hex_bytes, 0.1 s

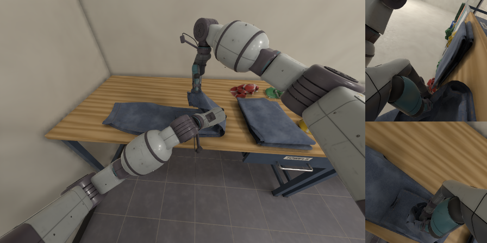R 71 330 563, -6 71 -70, 6 70 71, 0, tips 21 46 154, 31 63 155, 6 62 155. L 168 435 460, 26 67 70, -83 52 -19, 0, tips 20 -45 154, 29 -63 155, 4 -60 154. Base. Head 5 45. Camera 1325, 0 71 71, 100 0 0

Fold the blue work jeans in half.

80C80A80B7F18017FEFF58008008008008008008008008007FD80C7F98027FB7EDFFF800800800800800800800800800800800800800800
